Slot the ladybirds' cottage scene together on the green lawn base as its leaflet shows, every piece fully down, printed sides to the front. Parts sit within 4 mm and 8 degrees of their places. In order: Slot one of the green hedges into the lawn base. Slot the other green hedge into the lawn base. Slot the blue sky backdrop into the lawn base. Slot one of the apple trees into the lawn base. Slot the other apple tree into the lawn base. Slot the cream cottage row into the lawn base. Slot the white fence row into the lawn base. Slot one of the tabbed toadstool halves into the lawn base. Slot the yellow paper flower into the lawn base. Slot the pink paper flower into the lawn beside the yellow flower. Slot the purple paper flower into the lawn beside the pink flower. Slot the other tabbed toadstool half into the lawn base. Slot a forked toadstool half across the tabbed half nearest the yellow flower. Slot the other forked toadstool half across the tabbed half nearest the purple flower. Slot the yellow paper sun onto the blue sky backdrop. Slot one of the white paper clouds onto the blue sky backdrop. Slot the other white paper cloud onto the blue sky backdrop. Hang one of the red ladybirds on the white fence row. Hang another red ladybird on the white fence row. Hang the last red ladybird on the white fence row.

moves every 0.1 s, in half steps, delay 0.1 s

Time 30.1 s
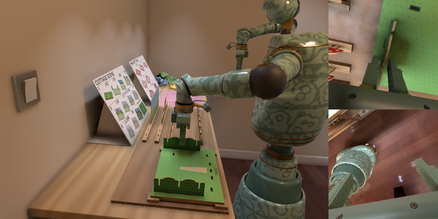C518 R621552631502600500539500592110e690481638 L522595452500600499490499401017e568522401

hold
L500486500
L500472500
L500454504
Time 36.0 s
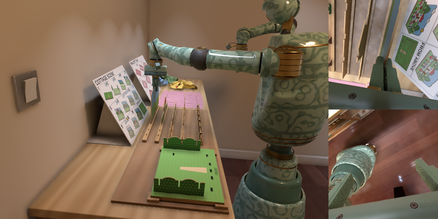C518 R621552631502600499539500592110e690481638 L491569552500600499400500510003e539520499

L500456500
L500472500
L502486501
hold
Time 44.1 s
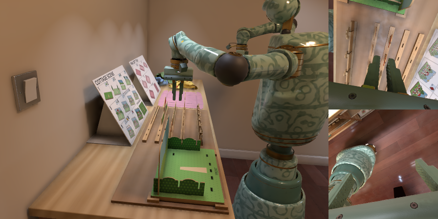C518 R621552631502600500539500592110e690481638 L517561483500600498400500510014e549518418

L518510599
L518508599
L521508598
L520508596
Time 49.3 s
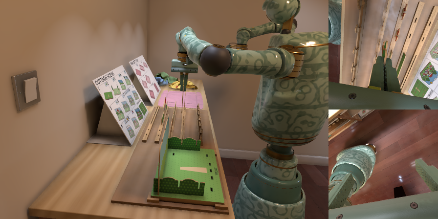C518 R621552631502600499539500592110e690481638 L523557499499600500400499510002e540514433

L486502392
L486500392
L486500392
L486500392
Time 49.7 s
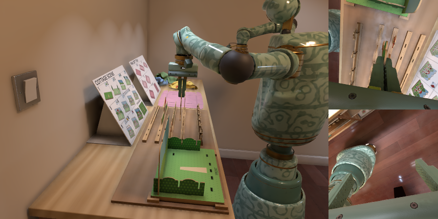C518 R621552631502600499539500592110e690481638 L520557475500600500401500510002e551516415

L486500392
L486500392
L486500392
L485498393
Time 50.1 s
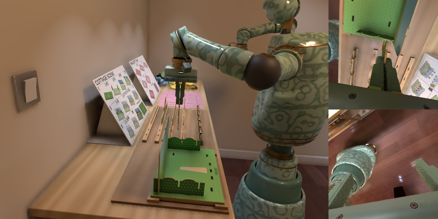C518 R621552631502600499539500592110e690481638 L516557451500600499401500510002e564517403

L486498392
L487500394
L487500394
L485504393
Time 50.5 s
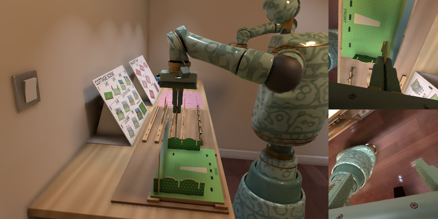C518 R621552631502600499539500592110e690481638 L513557427501600499401501510002e574517397

L486510396
L488522401
L488534410
L491546440
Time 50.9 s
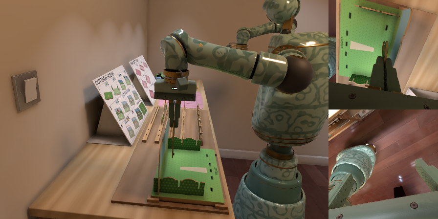C518 R621552631502600499539500592110e690481638 L510560405501600499401501510002e579516395

L494554467
L497546486497500503500
L500532496
L502516501
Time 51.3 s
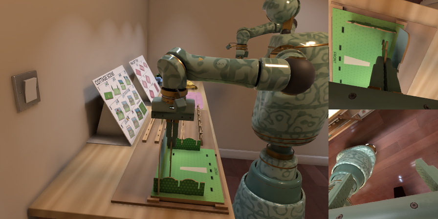C518 R621552631502600499539500592110e690481638 L509570398500600498401501510002e580517394

hold
L499498502
hold
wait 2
L500514500
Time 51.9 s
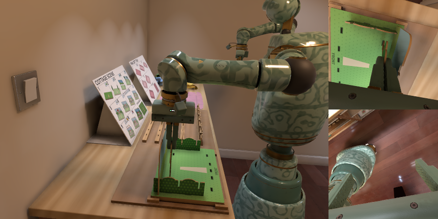C518 R621552631502600500539500592110e690481638 L509572398500600498401500510002e581517394

L499526502
L499520502
L500508500
L503502499
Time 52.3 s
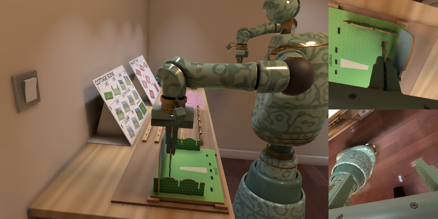C518 R621552631502600500539500592110e690481638 L509575399500600498401501510002e580517394

L504502500
L507502499
L507500499
L503500499501500498500
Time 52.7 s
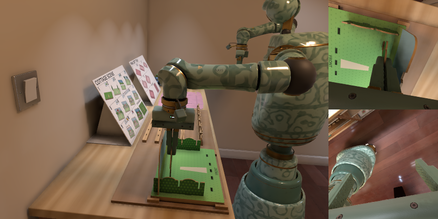C518 R621552631502600500539500592110e690481638 L510576399500600498401500510002e581517394

L498502499
L496502500
hold
L500500500
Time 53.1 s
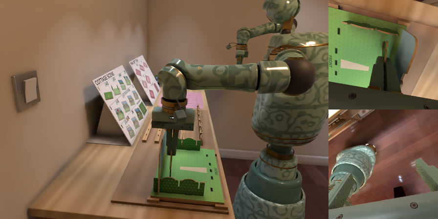C518 R621552631502600500539500592110e690481638 L509576398501600499401501510002e580517394

hold
hold
L500504500
L500510500
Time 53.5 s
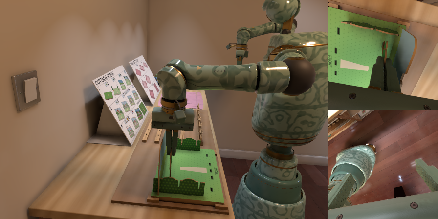C518 R621552631502600500539500592110e690481638 L509577399501600499401501510002e580517394

L501512498
L503508499
hold
hold
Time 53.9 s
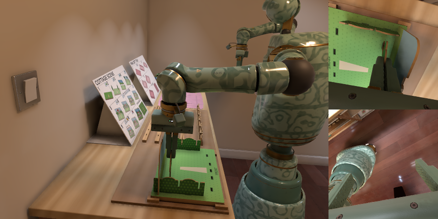C518 R621552631502600500539500592110e690481638 L509579399501600499401501510002e580517394

hold
hold
L500500500500500500510
L500500500500500500505
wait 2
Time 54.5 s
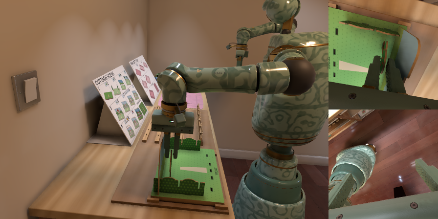C518 R621552631502600500539500592110e690481638 L510579399501600499401501510005e580517394

hold
L500490500
L500482500
L500482500
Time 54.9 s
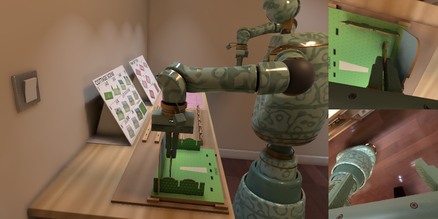C518 R621552631502600500539500592110e690481638 L509578399501600499401501510005e580517394

L502482501
L502486501
L500490500
L500492500
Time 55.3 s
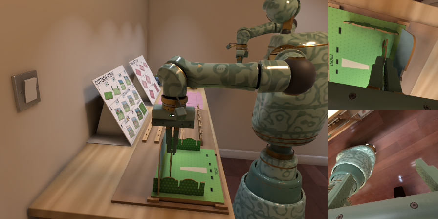C518 R621552631502600500539500592110e690481638 L510574399501600498401501510005e581517394

L500490500
L500486500
L500484500
L502490501
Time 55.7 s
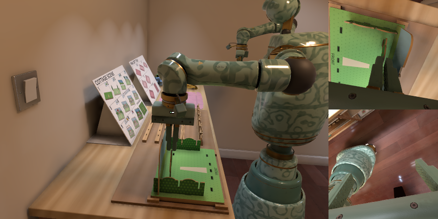C518 R621552631502600500539500592110e690481638 L509572399500600498401501510005e581517394

L502496501
hold
hold
L502500512500500500509
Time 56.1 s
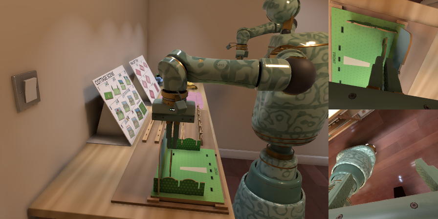C518 R621552631502600500539500592110e690481638 L510571399500600498401501510005e581517394

L504500526
L506498546
L507498564
L511498581
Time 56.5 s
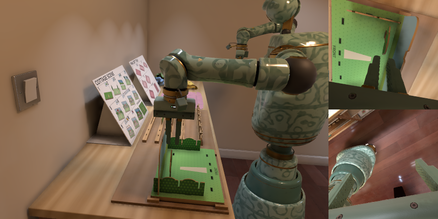C518 R621552631502600500539500592110e690481638 L510571406500600498401500510014e581516394

L512498594
L513498601
L514498600
L513498601
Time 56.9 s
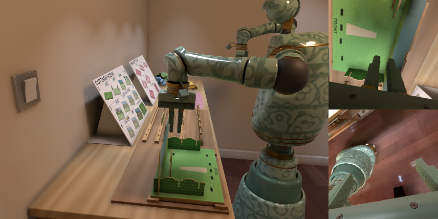C518 R621552631502600500539500592110e690481638 L513571427500600498401500510014e578517395

L513498601503500499500
L515498602e455506524
L513498601e450502531
L513498601e444500539
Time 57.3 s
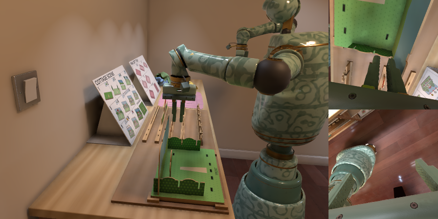C518 R621552631502600500539500592110e690481638 L516570449500600499400500510014e569519400

L515498602
L515498602
L514498600
L514498600
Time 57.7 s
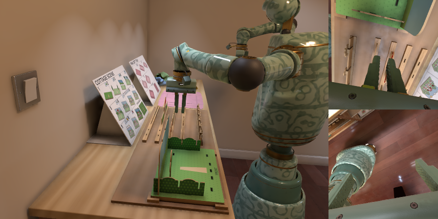C518 R621552631502600500539500592110e690481638 L519570472500600499400500510014e557519409

L513498601
L513498601
L516498600
L516498600
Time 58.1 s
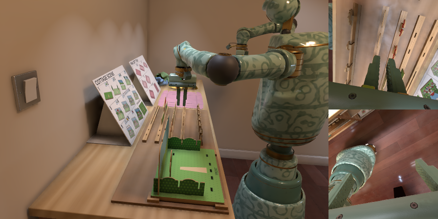C518 R621552631502600500539500592110e690481638 L522570495500600499400500510014e544519425

L514496600
L514496600
L514498600
L514498600
